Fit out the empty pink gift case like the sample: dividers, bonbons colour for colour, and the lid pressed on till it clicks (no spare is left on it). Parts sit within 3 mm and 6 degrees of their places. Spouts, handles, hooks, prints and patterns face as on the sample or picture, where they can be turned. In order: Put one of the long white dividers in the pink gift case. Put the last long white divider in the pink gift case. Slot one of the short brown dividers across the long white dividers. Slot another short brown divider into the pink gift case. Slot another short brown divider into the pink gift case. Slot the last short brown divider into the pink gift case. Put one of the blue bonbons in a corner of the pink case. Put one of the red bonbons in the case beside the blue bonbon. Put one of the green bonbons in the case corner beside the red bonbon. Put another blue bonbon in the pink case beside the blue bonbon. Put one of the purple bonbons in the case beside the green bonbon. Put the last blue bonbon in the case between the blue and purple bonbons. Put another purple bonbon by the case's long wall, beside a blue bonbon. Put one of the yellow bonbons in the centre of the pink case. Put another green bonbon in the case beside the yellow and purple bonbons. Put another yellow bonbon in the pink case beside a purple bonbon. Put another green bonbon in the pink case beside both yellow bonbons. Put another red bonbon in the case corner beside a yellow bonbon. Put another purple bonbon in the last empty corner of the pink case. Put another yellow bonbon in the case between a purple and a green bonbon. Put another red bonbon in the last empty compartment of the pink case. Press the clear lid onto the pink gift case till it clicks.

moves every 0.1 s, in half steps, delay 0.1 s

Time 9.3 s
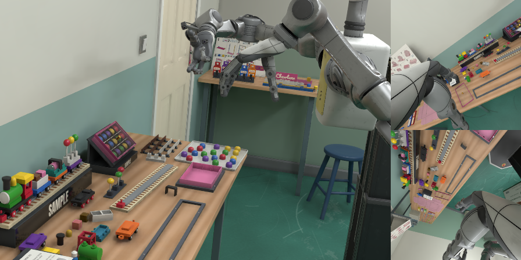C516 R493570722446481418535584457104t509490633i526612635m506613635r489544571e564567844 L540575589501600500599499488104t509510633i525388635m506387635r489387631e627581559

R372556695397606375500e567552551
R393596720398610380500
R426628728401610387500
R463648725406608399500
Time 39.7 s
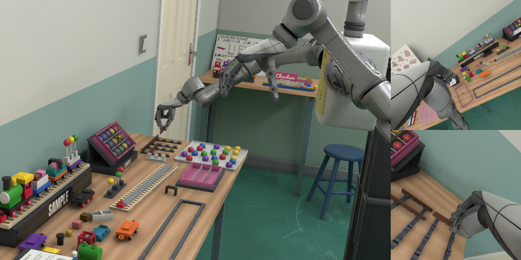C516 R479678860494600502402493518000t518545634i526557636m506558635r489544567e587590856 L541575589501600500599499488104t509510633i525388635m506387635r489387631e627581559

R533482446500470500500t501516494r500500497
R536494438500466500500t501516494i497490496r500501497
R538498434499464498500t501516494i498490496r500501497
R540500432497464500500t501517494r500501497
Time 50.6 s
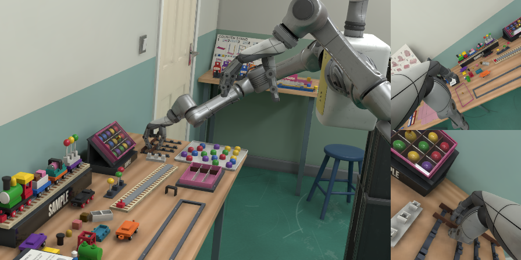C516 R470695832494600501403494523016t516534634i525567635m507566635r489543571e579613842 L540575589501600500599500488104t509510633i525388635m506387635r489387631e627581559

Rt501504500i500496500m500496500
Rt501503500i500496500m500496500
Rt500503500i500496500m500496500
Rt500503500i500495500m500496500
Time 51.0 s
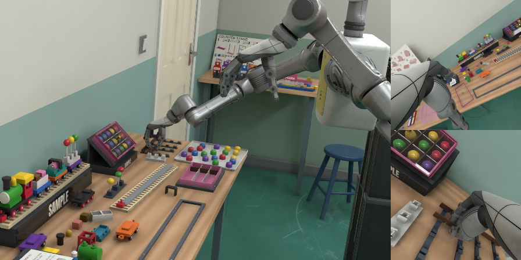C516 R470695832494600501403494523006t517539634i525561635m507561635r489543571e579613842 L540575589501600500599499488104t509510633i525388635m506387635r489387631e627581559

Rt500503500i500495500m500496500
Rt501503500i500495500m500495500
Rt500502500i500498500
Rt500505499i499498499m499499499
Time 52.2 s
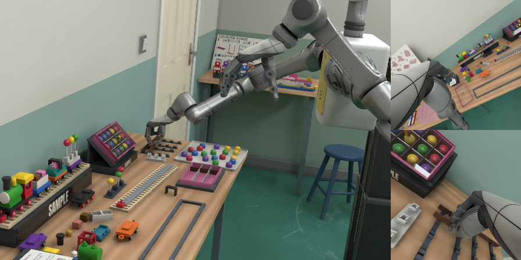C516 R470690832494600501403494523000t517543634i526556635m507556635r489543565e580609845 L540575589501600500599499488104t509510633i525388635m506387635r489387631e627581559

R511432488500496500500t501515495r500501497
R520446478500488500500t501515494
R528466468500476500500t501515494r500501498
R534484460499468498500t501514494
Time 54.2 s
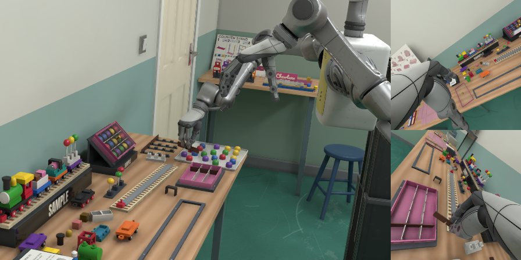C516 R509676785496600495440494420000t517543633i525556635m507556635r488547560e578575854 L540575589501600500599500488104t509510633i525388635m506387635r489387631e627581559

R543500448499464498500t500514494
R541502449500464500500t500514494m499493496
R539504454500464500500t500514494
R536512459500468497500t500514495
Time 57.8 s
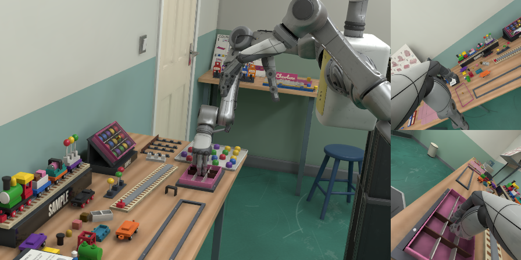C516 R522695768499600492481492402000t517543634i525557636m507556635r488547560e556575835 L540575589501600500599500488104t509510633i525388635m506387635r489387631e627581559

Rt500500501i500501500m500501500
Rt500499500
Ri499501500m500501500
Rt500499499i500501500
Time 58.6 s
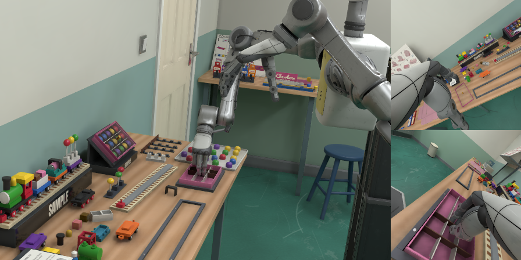C516 R522696768499600492481492402008t516538634i525563636m507562635r488546561e556575835 L540575589501600500599499488104t509510633i525388635m506387635r489387631e627581559

Rr500498507
R501484502500506500500t500498500i500503499m500504500r500499505
R501464502500514500500
R501446507500522500500i501502500r500500502
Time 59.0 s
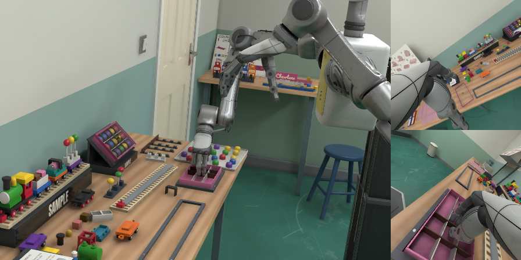C516 R522693768499600493477493403015t516535634i525566635m507566635r489543570e560575839 L540575588501600500599499488104t509510633i525388635m506387635r489387631e627581559

R497434515500530500500
R486442536500534500500
R471462559500536500500
R461482575500538500500
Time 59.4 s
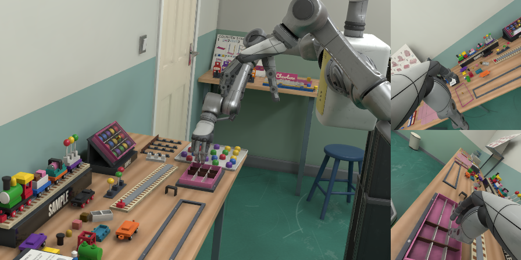C516 R520681773498600493456493410017t516534634i526568635m507568635r489544571e577579853 L541575589500600500599500488104t509510633i525388635m506387635r489387631e627581559

R456494587500538500500
R454498591498536501500
R454500591500536503500
R457500592501538502500
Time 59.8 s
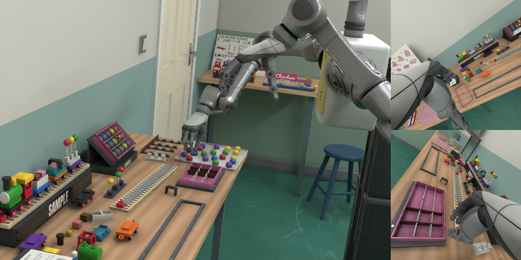C516 R509680792497600494433493426017t516534634i526568635m507568635r489544571e586582857 L540575589501600500599499488104t509510633i525388635m506387635r489387631e627581559

R457500592501538502500
R454500591501538502500
R453500590503538500500
R453500590503536500500
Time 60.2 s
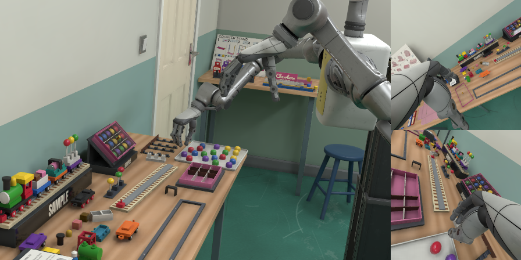C516 R498680812495600495414494449017t516534634i526568635m507568635r489544571e590586859 L541575589500600500599500488104t509510633i525388635m506387635r489387631e627581559

R453500590501536502500
R453498590501538502500
R456500590501538502500
R454500589501538502500
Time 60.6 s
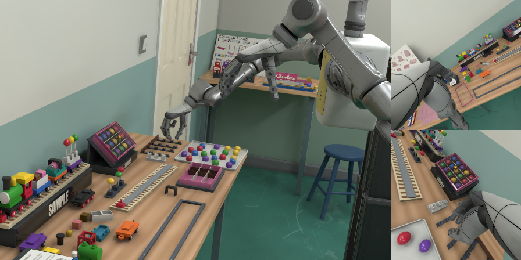C516 R488680831495600497403494475017t516534634i526568635m507568635r489544571e590590858 L540575589500600500599500488104t509510633i525388635m506387635r489387631e627581559

R453500590503538500500e474518482
R453500590503536500500
R453500587503536500500
R455506583503536500500
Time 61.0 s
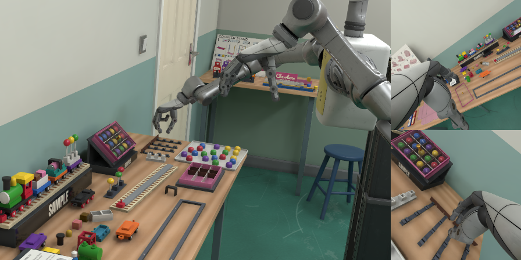C516 R477680851495600499400495502017t516534634i526568635m507568635r489544571e583593854 L540575589500600500599500488104t509510633i525388635m506387635r489387631e627581559

R458514575504534502500
R472526550504524502500
R487532524
R495524507
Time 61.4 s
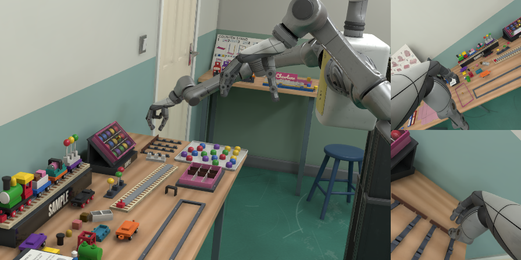C516 R469684865495600501403495523017t516534634i526568635m507568635r489544571e576599847 L540575589501600500599500488104t509510633i525388635m506387635r489387631e627581559

R500508500
hold
hold
hold
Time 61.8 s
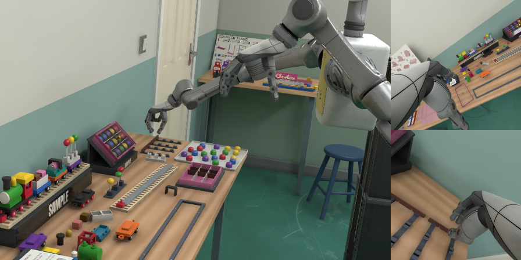C516 R469687865494600502403494523017t516534634i526568635m507568635r489544571e576600846 L541575589500600500599500488104t509510633i525388635m506387635r489387631e628581559

hold
R502500499
hold
hold
R504510499498500501500
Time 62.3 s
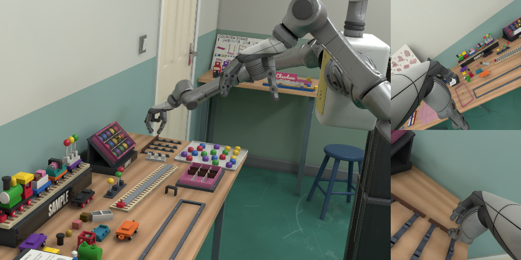C516 R469687865494600502403494523017t516534634i526568635m507568635r489544571e575601845 L540575589501600500599499488104t509510633i525388635m506387635r489387631e627581559

R504520499
R503526497
R502528499
R502524499
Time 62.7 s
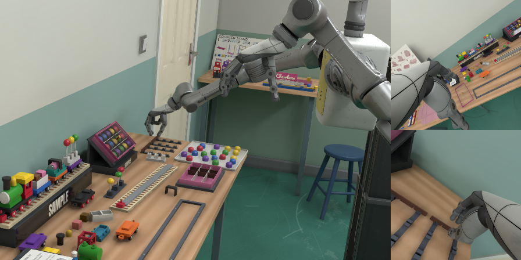C516 R469692865494600501403494523017t516534634i526568635m507568635r489544571e574604843 L540575589500600500599500488104t509510633i525388635m506387635r489387631e627581559

R502518499
R503508500
hold
hold
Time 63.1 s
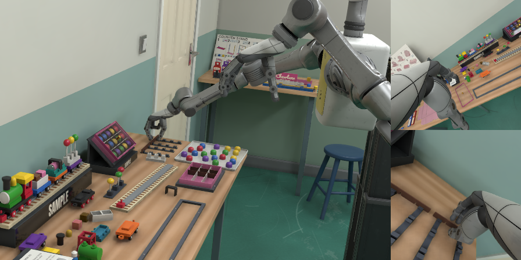C516 R469695865494600501403494523017t516534634i526568635m507568635r489544571e573606841 L540575589501600500599500488104t509510633i525388635m506387635r489387631e627581559

Rt500501500i500498500m500499500
Rt501504500i500495500m500496500
Ri500495500
Rt501504500i500495500m500496500
Rt500503501i500495500m500496501
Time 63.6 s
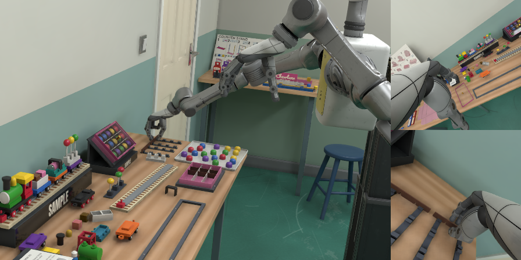C516 R469695865494600501403494523010t516537634i526563636m507564635r489544571e573606841 L540575589501600500599499488104t509510633i525388635m506387635r489387631e627581559

Rt500503501i500494500m500496501
Rt501504500i499494500m500495500
Rt501506500m500494500
R503496500t500504499i499498499m500498499
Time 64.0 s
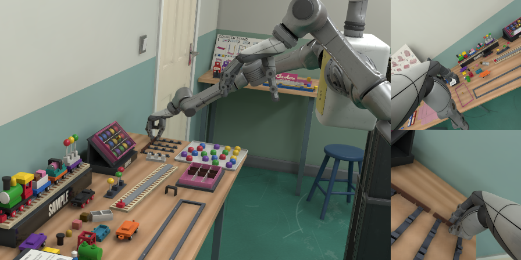C516 R469695865494600501403494523001t517541635i526557636m507559636r489544571e573606841 L540575589501600500599500488104t509510633i525388635m506387635r489387631e627581559

R503484500t501510497i499495498m499497498r500500498
R504468499t502516493i498492496m499494496r500500497
R504446499t501517493i498491496m499493496r500500497e513464528
R506432498t501516494i497490496m500492496r500500497e517452533
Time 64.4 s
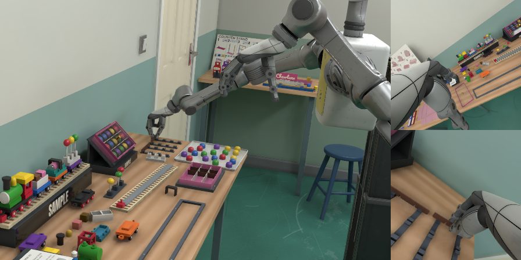C516 R469691865494600501403494523000t517544634i526556635m507558635r489544569e575602845 L540575589501600500599499488104t509510633i525388635m506387635r489387631e627581559

R513430484500494500500t501516494r500500497
R518438466500486500500t501516494r500500497
R527460445498476501500t501516494r500501497
R536484428497468500500t501516494m499494497r500501497
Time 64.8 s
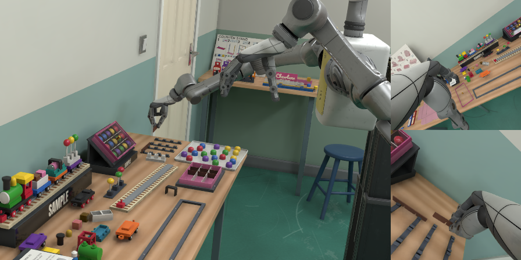C516 R471677860493600501402493516000t517544634i525556636m507557634r489544565e582593853 L541575589501600500599499488104t509510633i525388635m506387635r489387631e627581559

R541496418499464498500t501516494r500501497
R542500417499464498500t501516494r500501497
R542502414499464498500t501516494
R542500414497464500500t500516494r500501499
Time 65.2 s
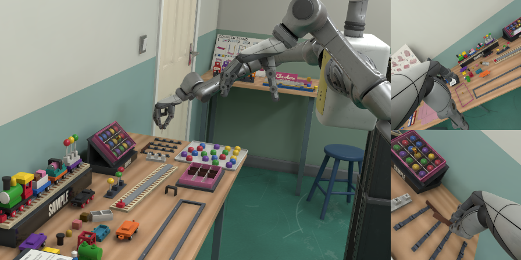C516 R480676843493600500401493490000t517544634i525556636m507557634r489545561e588589857 L540575589501600500599499488104t509510633i525388635m506387635r489387631e627581559

R542500414497464500500t500516494r500501499
R544502416499464498500t500516494e495474504
R541500413499462498500t500516494
R541500415499464498500t500516494
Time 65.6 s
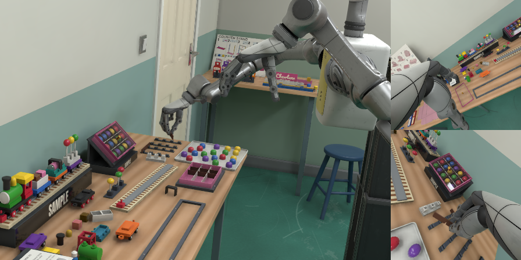C516 R489676824494600498407494464000t517544634i525556636m507557634r489546560e589585859 L541575589501600500599499488104t509510633i525388635m506387635r489387631e627581559

R542500414497464500500t500516494
R542500414497462500500t500516494
R542500414499462498500t500516494
R541500415499464498500t500516494
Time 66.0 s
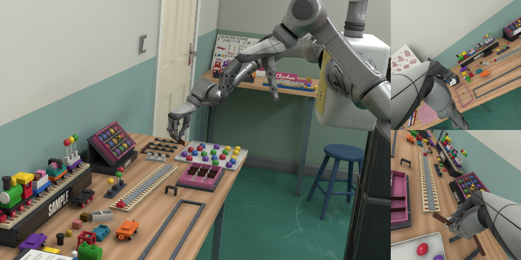C516 R497675806494600496420493440000t517544634i525556636m507557634r489546560e586580858 L540575589501600500599499488104t509510633i525388635m506387635r489387631e627581559

R541500415499464498500t499516494
R541500415500464500500t499516494
R541500415500464500500t499516494
R542500414499464498500t499516494e444472469
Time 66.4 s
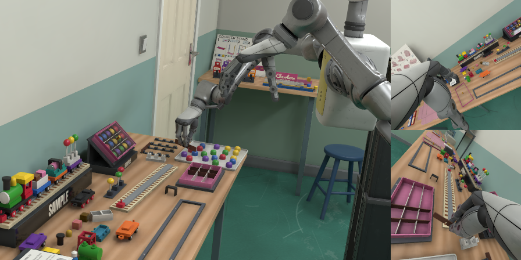C516 R506676788496600495439494421000t517544634i525556636m507557634r489546560e579577854 L540575589501600500599499488104t509510633i525388635m506387635r489387631e627581559

R541498415499464498500t499516494e441466464
R541498415499464498500t499516494e444472461
R541502418500464500500t499516494m499494498e437472454 Le496498501
R539510425500466500500t499516494
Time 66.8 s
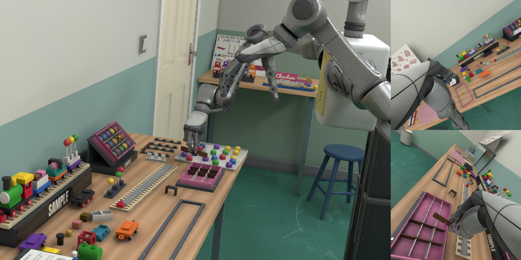C516 R515675769497600494462493408000t517544634i525556636m507557634r489546560e568572846 L540575589501600500599499488104t509510633i525388635m506387635r489387631e627581559

R529526444499476498500t499516494
R519540463499488498500t499516494
R511546482500494500500t498516494
R507538496t498516494
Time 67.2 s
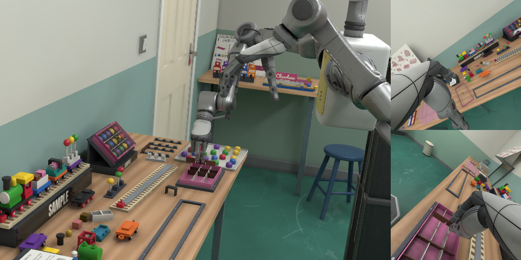C516 R520683758499600494477494403000t517544634i525556636m507557635r489546560e561576840 L540575588501600500599499488104t509510633i525388635m506387635r489387631e627582559

R504520502t498516494i499491497
Rt498516494
Rt498516494
Rt498516494
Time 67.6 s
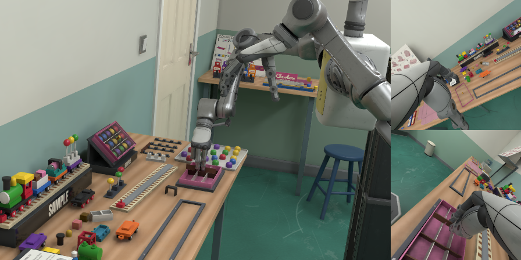C516 R520686758498600494478494403000t517543634i526556636m507557635r489546560e560578839 L540575589500600500599500488104t509510633i525388635m506387635r489387631e627582559

Rt498516494
Rt498516494
Rt498516494
R505498503t498516494
Rt498516494
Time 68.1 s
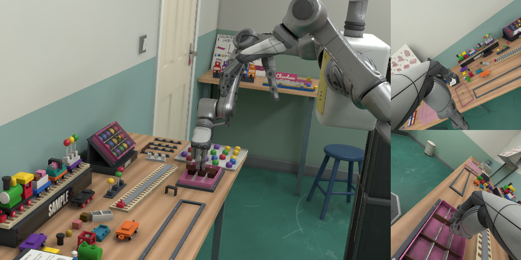C516 R520686758498600494478494403000t517543634i527556636m507557635r489546560e561578839 L540575589501600500599499488104t509510633i525388635m506387635r489387631e627582559

Rt498516494
Rt498516494
Rt498516494
R502502496498502501500t498516494
R500506494497506505500t498516494
R500508503498510507500t497516494
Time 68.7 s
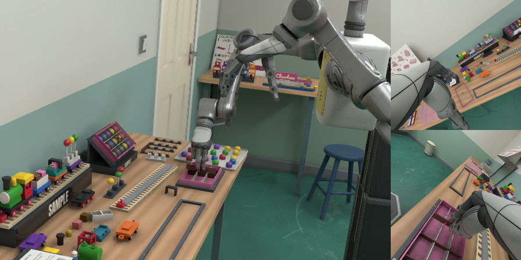C516 R520687758498600493477493403000t517543634i527556636m507557635r489546560e564583842 L540575588501600500599499488104t509510633i525388635m506387635r489387631e627582559

R499506508500510506500t497516494
R501506504t497516494
R503506500t497516494
R506504498t497516494
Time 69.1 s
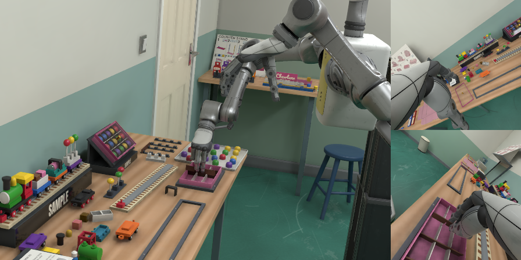C516 R520689758494600493472492404000t517543634i527556636m507557635r489546560e569590845 L541575589500600500599500488104t509510633i525388635m506387635r489387631e627582559

R504504499497500497500t497516494
R501504502498500494500t497516494
R500506503498500494500t497516494
R500508503t497516494
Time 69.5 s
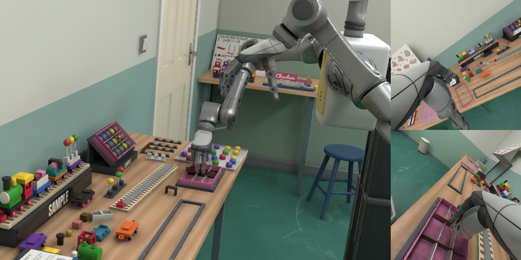C516 R520690758497600492472491404000t517543634i527556636m507557635r489546560e566587842 L540575589501600500599500488104t509510633i525388635m506387635r489387631e627582559

R501510502t497516494
R503510500t497516494
R501510502t497516494
R501510502t497516494
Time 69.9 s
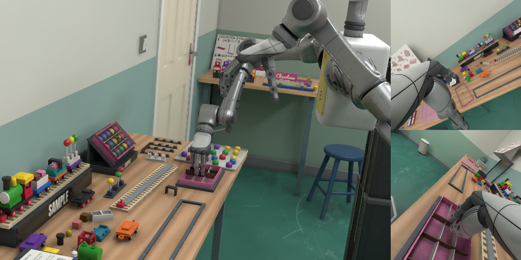C516 R520692758498600491472491404000t517543634i527556636m507557635r489546560e565588841 L540575589501600500599500488104t509510633i525388635m506387635r489387631e627582559

R503510500t497516494i497491496
R503510500t497516494
R503508503t497516494
R503504503t497516494
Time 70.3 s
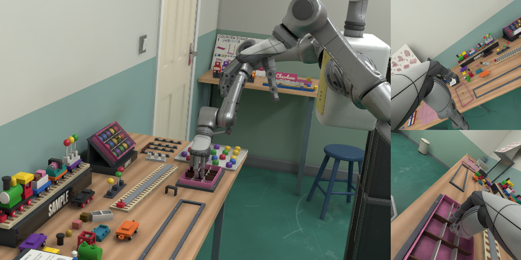C516 R520695758498600491472491404000t517543634i526555635m507557635r489546560e565590841 L540575589501600500599499488104t509510633i525388635m506387635r489387631e627582559

Rt497516494
Rt497516494
Rt497516494
Rt497515494i497492497
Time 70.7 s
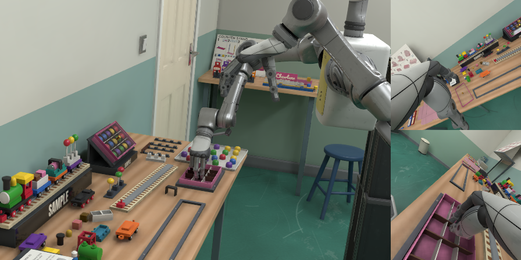C516 R520695758498600491472491404000t517543634i526555635m507557635r489546560e565590841 L540575589501600500599500488104t509510633i525388635m506387635r489387631e627582559

Rt498507498i499496499m500497499
Rt500499500i501500500m500501500
Ri500500499
Ri500501500m500501500
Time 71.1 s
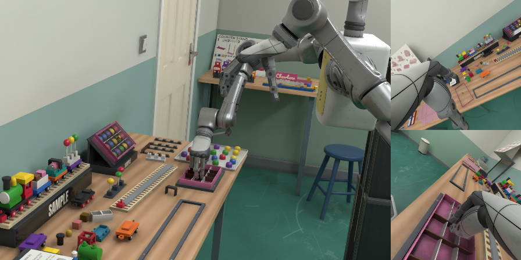C516 R520695758498600491472491404000t517541635i527556636m507558636r489546560e565590841 L540575589501600500599499488104t509510633i525388635m506387635r489387631e627582559

Rt500500499i500501500m500501500
Rt500499500i500502500m500502500
Rt499495500i500506500m500505500r500499501
Rt499494500i499508500m500506500r500498505
